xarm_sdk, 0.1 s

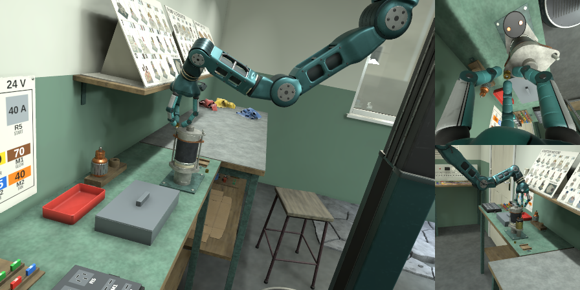R 612 112 219, 6 1 -100, -65 76 -3, 23, tips 0 -20 152, 16 9 152, -17 10 152. Base. Camera 273 985 462, 21 -93 -31, -95 -27 18
arm.set_servo_cartesian([611.8, 112.0, 219.0, -178.2, 3.3, -139.1])
arm.set_gripper_position(131)
arm.move_thumb(0.0, -20.4, 152.4)
arm.move_index(16.2, 9.4, 152.1)
arm.move_middle(-17.3, 10.0, 151.9)
base.move(0.0, 0.0, 0.0)

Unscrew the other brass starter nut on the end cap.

arm.set_servo_cartesian([612.2, 111.8, 218.7, -179.9, 4.0, -167.3])
arm.set_gripper_position(134)
arm.move_thumb(0.0, -20.9, 152.6)
arm.move_index(16.7, 9.8, 152.1)
arm.move_middle(-17.8, 10.2, 152.0)
base.move(-0.1, 0.0, 0.0)
